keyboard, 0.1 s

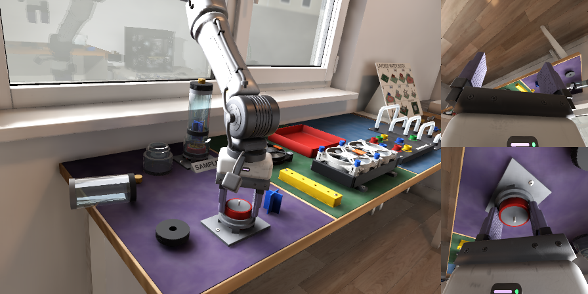R 68 314 527, 0 100 0, -100 0 9, 51. L 364 77 195, 0 100 0, -100 0 10, 94. Base. Camera 360, 4 36 93, 99 -10 0

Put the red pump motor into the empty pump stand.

R> r1 x10
